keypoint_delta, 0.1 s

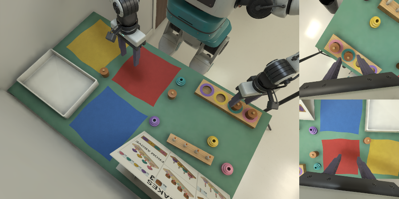R -81 659 450, -5 100 -4, -73 -1 68, 64. L 387 737 277, 0 100 0, -99 0 -17, 62. Base. Camera 1590, 0 93 37, 100 0 0

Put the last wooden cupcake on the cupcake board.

R483509505488498490493498495 L480482504501500500501500500 B500500500
